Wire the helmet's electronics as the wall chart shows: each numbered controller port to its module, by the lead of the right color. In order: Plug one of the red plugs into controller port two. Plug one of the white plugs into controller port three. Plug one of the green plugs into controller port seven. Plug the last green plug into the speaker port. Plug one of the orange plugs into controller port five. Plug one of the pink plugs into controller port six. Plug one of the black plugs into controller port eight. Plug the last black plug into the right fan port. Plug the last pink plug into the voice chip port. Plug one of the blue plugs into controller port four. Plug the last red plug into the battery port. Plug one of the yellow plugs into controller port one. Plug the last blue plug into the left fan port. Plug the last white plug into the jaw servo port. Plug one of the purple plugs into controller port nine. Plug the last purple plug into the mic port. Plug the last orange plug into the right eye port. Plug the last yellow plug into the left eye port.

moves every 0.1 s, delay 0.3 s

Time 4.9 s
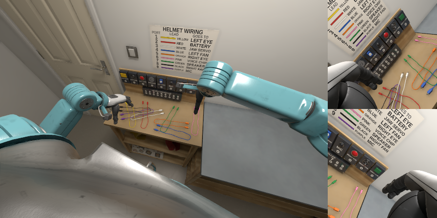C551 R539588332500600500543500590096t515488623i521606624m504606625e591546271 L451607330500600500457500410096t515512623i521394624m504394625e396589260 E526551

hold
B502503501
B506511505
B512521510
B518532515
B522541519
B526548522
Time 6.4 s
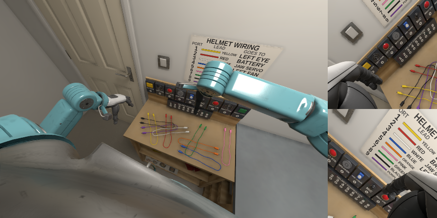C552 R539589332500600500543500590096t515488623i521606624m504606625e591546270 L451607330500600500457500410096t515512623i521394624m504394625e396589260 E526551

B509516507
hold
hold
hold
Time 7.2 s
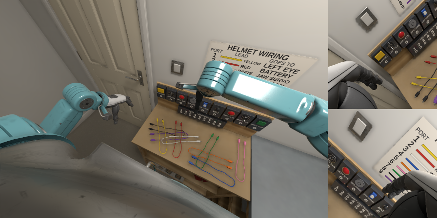C551 R539588333500600500543500590096t515488623i521606624m504606625e591546271 L451607330500600500457500410096t515512623i521394624m504394625e396589260 E526551

hold
hold
hold
E497499
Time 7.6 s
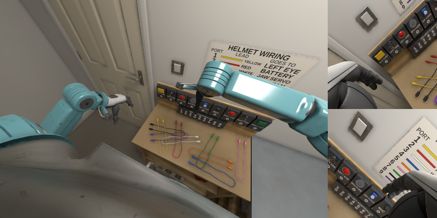C551 R539588333500600500543500590096t515488623i521606624m504606625e591546271 L451607330500600500457500410096t515512623i521394624m504394625e396589261 E526551

E479495
E449489
E422484
E411482
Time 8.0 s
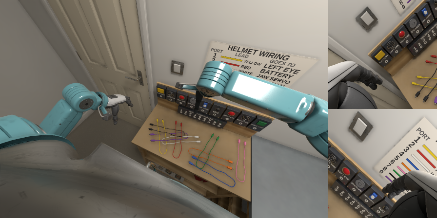C551 R534589334500600500539500592096t515488623i521606624m504606625e589546275 L446607328500600500462500408096t515512623i521394624m504394625e394589255 E523551

E422484
E450490
hold
hold
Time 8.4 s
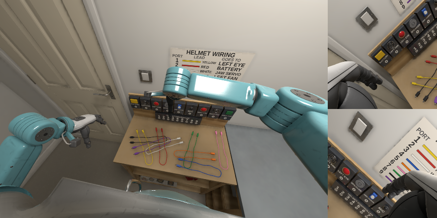C547 R495590338500600500504500600096t515488623i521606624m504606625e567548301 L415609302500600500496500400096t515512623i521394624m504394625e392590216 E503546

hold
hold
hold
hold
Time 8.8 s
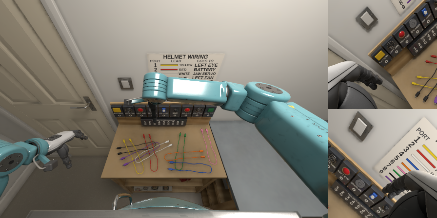C546 R490590337500600500499500600096t515488623i521606624m504606625e563548304 L412609297500600500501500400096t515512623i521394624m504394625e392591210 E500546

hold
Ri499500500m500492500
Ri497500500m500470494
Ri495500500m501447474
Ri495500500m502450454
Rm501471458
hold
Rm501499492
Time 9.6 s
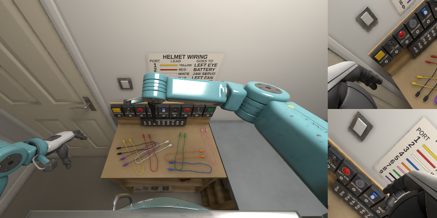C546 R490590337500600500499500600075t515488623i517605624m505552599e563548304 L412609297500600500501500400096t515512623i521394624m504394625e392591210 E500546

Rm501500497
Rm500500499
Lm500502500
Li498500500m500519499
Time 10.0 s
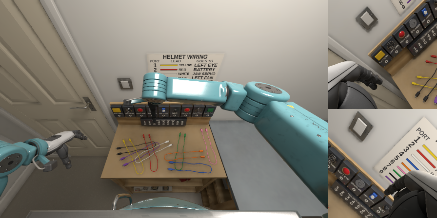C546 R490590337500600500499500600072t515488623i515605624m506544574e563548304 L412609297500600500501500400096t515512623i521394624m504394625e392591210 E500546

Li496500500m500544485
Li495500500m501555462
Lm502540457
Li498500500m502517470
Lm501504487
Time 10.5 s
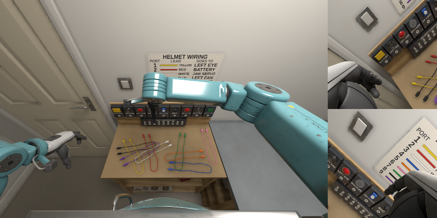C546 R490590337500600500499500600072t515488623i515605624m506544574e563548304 L412609297500600500501500400080t515512623i517394624m504440609e392591210 E500546

Lm500501494
Lm500500495
hold
Ri500498501
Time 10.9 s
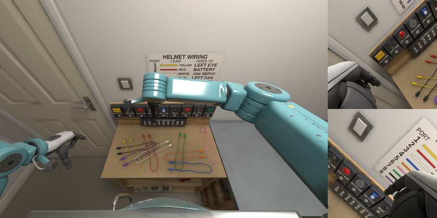C546 R490590337500600500499500600072t515488623i515605624m506544574e563548304 L412609297500600500501500400072t515512623i516395624m506457578e392591210 E500546

R504499500500499499500t500506502i500489502 L501498503500501501500t500494501i500506501
R509498501500497498500t500511501i500483501 L503495508500503501500t500489501i500511501
R514496502500495498500t500511501 L504493513500505502500t500488501i500512501
R516495502500494498500t500511500i500490500 L505493515500506503500t500487500i500513500
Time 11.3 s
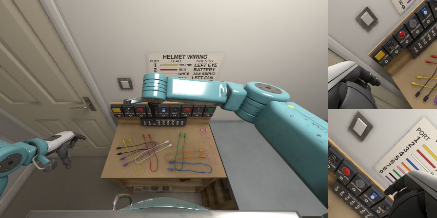C546 R490590337500600500499500600069t515489623i515601625m506544574e564548304 L412609297500600500500500400069t515511623i516396624m506456574e392591211 E500546

R521494503500492497500t500511500i500489500 L506490520500507503500t500488500i500513500
R528493503500490495500t500511500i500487500 L508486526501509504500t500487500i500513500
R533492504501488494500t500511500i500488500 L510484530501511505500t500487500i500513500
R534491505501488495500t500510500i500488500 L510483531501512506500t500489500i500512500
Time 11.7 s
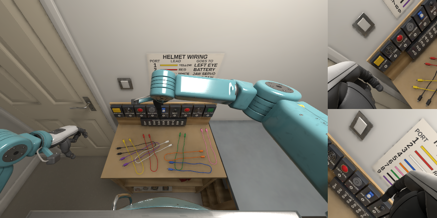C546 R499588338505600501487500599042t515506625i515581625m506544574e571547304 L414604306495600500490500400041t515493624i516416625m506456574e388589220 E500546

R534491504501488495500t500510500i500490500e533489491 L510482531501512505500t500491500i500512500
R534491503501487494500t500509500i500495500e534488489 L511482530502513505500t500491500i500504500
R535491503501487494500t500510500i500497500 L511482530503513505500t500491500i500504500
R535491503502488495500t500503499i500495499 L511481529503514506500t500498499i500505499
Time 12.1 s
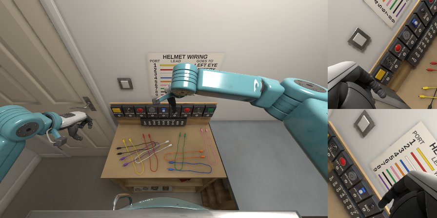C546 R512585340512599504472499596024t515517625i515569625m506544574e585543301 L417598317488599502475499403023t515481624i516429625m506456574e383583239 E500546

R535491504502488495500t501513497i502484496m500500498 L513479527503515506500t501488497i502517496m500500498
R535491504502487495500t500504500i499500500m501500500 L514477525504516506500t500499500i499500500m500500501
R534491503503487495500t500508499i500495499m500500499 L514477523504517506500t501489498i501507498m500500499
R534491503503488495500t501515496i502489496m500500497 L514477520505517506500t499503501i498493502m500500501
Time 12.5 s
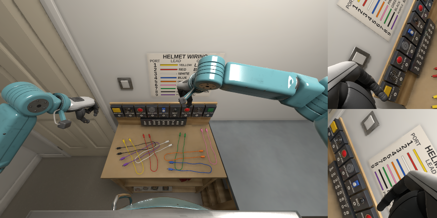C546 R529580342519598511452500588006t516529623i516557623m506544573e600539295 L423588331480597510453500412006t516470623i517442623m506456573e384579254 E500546

R535491503503488495500t499498501i499505501m500500501 L514477517505517506500t500496499i500504499m500500499
R535491503503487495500t499493502e527492475 L514477515506517505500t499505502i499494502m500500501
R535491503503488496500i498512503m500500502 L512479512505515504500
R533492503503489496500 L509484508504512503500
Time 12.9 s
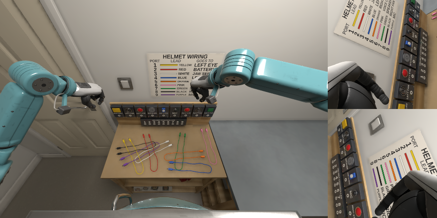C546 R542576344523596518438500579000t516538622i517553622m506544572e612538285 L428579339475595521434499425005t516468623i516439624m506456574e387574266 E500546

R531492503504489496500 L506488506503509503500
R530493503504489497500 L505491505503507502500
R526494502503491498500 L503493504502504501500
R519495501502494498500 L502497502501502500500
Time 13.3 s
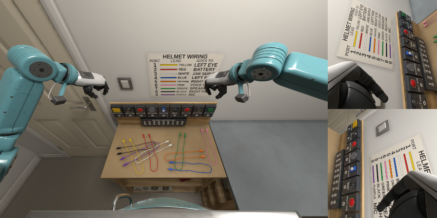C546 R558572346525592529424500565011t515528624i515565625m506544574e621535275 L432571344475591532421500439011t515472625i515435626m506456574e389570272 E500546

R513497501501496498500
R510498501501496499500
R507498501501497499500 L500500500500500500500
L500499500
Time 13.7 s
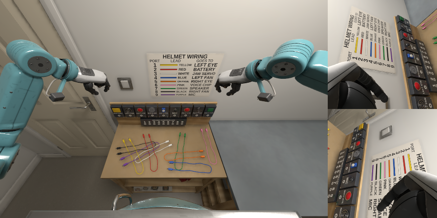C546 R565570346524591533419500559011t515528625i515565625m506544574e626535269 L433570345475591534419500442011t515472625i515435626m506456574e390570273 E500546

hold
hold
hold
R500501500 L500501500
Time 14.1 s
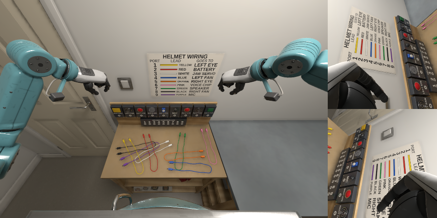C546 R567570347524591535417500556011t515528625i515565625m506544574e627535267 L433570345475591534419500442011t515472625i515435626m506456574e390569273 E500546

R500504500 L500504500
R500509500e500513500 L500509500e499507500
R500513500e500521501 L500513500e498511501
R500516500e500524501 L500516500e498514501
R500518501e500524501 L500518501e498516500
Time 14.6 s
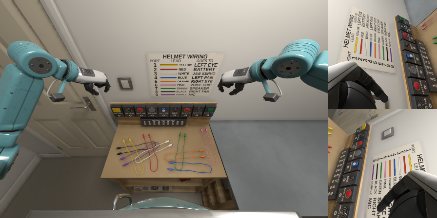C546 R567571347524591535418500557011t515528625i515565625m506544574e626535268 L433571345475591534419500442011t515472625i515435626m506456574e389569273 E500546

R500523500e500526501 L500523500e497519499
R500526500e500528501 L500526500e497521498
R500525500e500526500 L500525500e497520499
R500522500e500524501 L500521500e498519501
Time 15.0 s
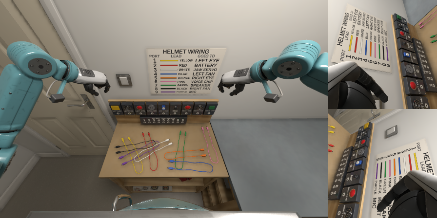C546 R567571346524591535417500557011t515528625i515565625m506544574e626539267 L433571344475591534419500442011t515472625i515435626m506456574e388569272 E500546

R500521500e500525501 L500521500e498520501
R500522500e500525501 L500522500e498520501
R500522500e500524501 L500522500e498520501
R500520500e500523502 L500520500e498519502
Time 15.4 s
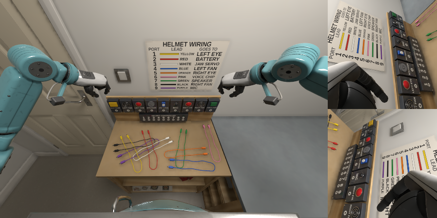C546 R567572345524591535418500557011t515528625i515565625m506544574e627541267 L433572343475591534419500442011t515472625i515435626m506456574e387569270 E500546

R500521500e500524502 L500521500e498520502
R500522500e500525502 L500522500e498521502
R500523501e501525502 L500523500e498522502
R500523501e501526502 L500523501e498522502
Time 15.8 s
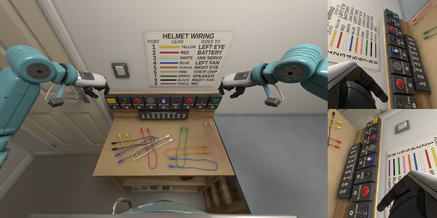C546 R567572343524591535418500557011t515528625i515565625m506544574e627542266 L433572342475591534419500442011t515472625i515435626m506456574e386568269 E500546

R500524500e501526502 L500524501e498522502
R500524500e501526502 L500524500e498522502
R500523500e501526502 L500523500e498522502
R500521500e501525502 L500521500e498521503
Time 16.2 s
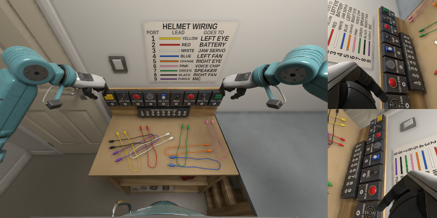C546 R567572341524591535418500557011t515528625i515565625m506544574e627542264 L433572339475591534419500442011t515472625i515435626m506456574e385567267 E500546

R500521500e501524503 L500521500499500500500e498521503
R500523500e501524502 L500523500e498521502
R500521500e501523502 L500521500e497520502
R500521500499500500500e501523503 L500521500e497520502
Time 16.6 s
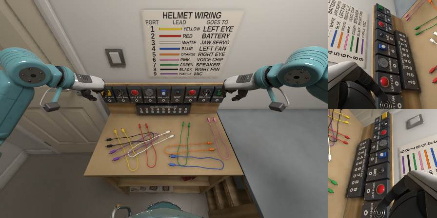C546 R567572338524591535418500557011t515528625i515565625m506544574e628543262 L433572337475591534419500442011t515472625i515435626m506456574e384566265 E500546

R500521500e501523503 L500521500e497520502
R500521500e501523502 L500521500e497520502
R500521500e502523502 L500521500e497520501
R500520500e501522502 L500520500e497519502
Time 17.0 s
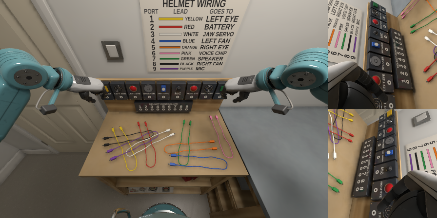C546 R567572336524591534418501557011t515528625i515565625m506544574e628545261 L433572334475591534419500442011t515472625i515435626m506456574e383567264 E500546

R500520500e502522502 L500520500e497519502
R500520500e502522502 L500519500e496519502
R500521500e502523502 L500520500e496519502
R500520500e502523502 L500520500e496518502
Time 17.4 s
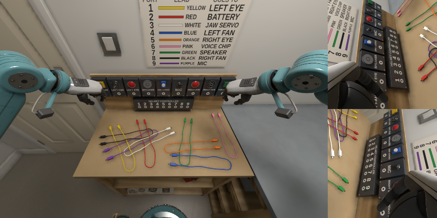C546 R567572332524591534418500557011t515528625i515565625m506544574e629545258 L433572331475591534419500442011t515472625i515435626m506456574e382565261 E500546

R500518500e502522503 L500519500e496518502
R500515500e501521503 L500516500e496517504
R500512500e501520504 L500512500501500500500e496514505
R500509500501500500500e501515502 L500508499e496508502
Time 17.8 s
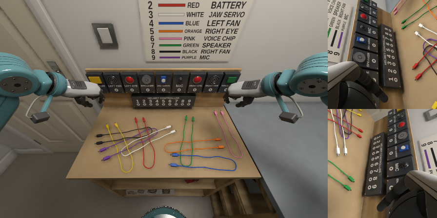C546 R567571329524591534418500557011t515528625i515565625m506544574e629545256 L433571327476591534419500442011t515472625i515435626m506456574e380564258 E500546

Re500508501 L500504499
R500501499
L500501500
hold
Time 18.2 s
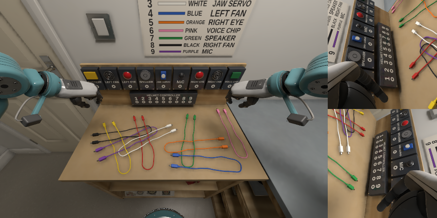C546 R568569326524591535418500557011t515528625i515565625m506544574e630547255 L433569325475591535419500442011t515472625i515435626m506456574e379563257 E500546

hold
hold
L507507503500501501500
L515514508501503501500
L525524514503506502500
